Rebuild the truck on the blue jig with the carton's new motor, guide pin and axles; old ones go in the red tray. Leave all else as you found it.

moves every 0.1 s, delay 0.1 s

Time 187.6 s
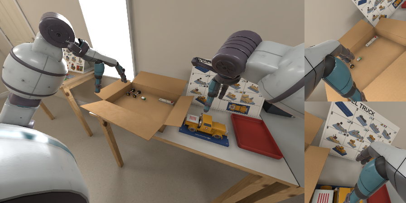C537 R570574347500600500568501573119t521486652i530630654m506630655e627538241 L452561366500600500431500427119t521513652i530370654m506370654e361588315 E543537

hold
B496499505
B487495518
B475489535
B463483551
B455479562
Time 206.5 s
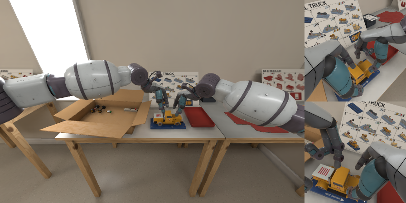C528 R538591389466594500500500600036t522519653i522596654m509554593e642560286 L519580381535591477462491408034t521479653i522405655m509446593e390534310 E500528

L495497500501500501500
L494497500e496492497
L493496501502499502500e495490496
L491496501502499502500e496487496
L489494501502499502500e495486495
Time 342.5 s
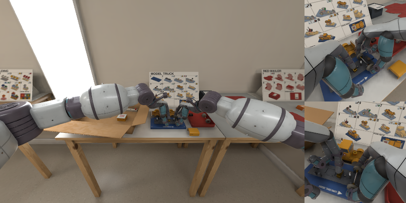C528 R541609390456590500500500600042t521514651i521600650m508554585e646569280 L523603383536591481471492405034t522479653i521405654m509446593e394555313 E500528

hold
hold
hold
R500495501
R500489501t499504500
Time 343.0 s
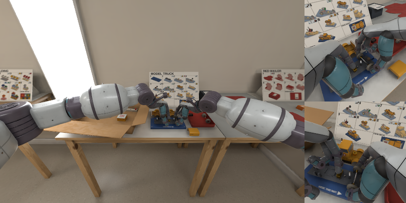C528 R541609390456590500500500600043t522514651i521600650m508555584e646569280 L523603383536591481471492405034t522479653i521405654m509446593e394555313 E500528

R500482501
R503479501t500504500e502489501
R512482505e504488499
R524487509e506490495
R538494514e509494490
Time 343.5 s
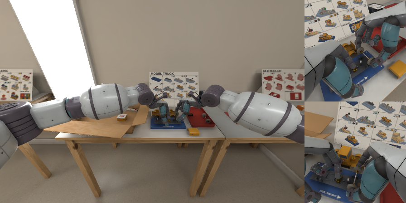C528 R543600391456590500500500600042t521515651i521600650m508555584e646564280 L523603383536591481471492405034t522479653i521405654m509446593e394555313 E500528

R548499518500501500500e510495488
R552502519
R552501519
R549501519
R545502518500501499500
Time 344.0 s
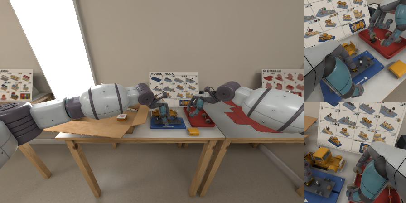C528 R567599399456590500501500600042t521515651i521600650m508555584e651562275 L523603383536591481471492405034t522479653i521405654m509446593e394555313 E500528

R534511513e502500497 Li499497501
R521519508e502502497
R509524504
R502526501
R499521501
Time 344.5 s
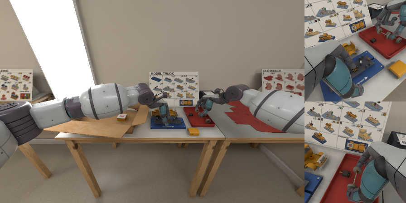C528 R583604405457590500501500600042t521515651i521599650m508555584e652564273 L523603383536591481471492405034t522479653i521405655m509446593e394555313 E500528

R500516500
R500508501
hold
hold
hold
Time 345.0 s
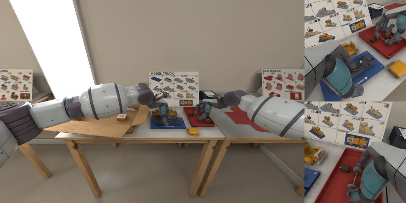C528 R583612405457590501502500600041t521515651i521599650m508555584e651566273 L523603383536591481471492405034t522479653i521405655m509446593e394555313 E500528

Li499496500
hold
Li498496500
R500502500
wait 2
Li499496499
R500501501t497502500
Rt500501500i500499500
R500500501t501500501i500500501
